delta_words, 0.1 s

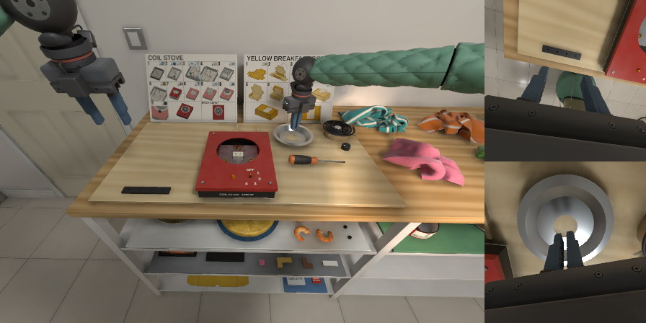R 212 405 682, 0 100 0, 95 0 33, 7. L -291 212 388, 0 99 14, 100 0 -2, 52. Base. Camera 476, 0 66 75, 100 0 0

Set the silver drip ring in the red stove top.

R down 33 near 1 open 2 L right 0 B500500500
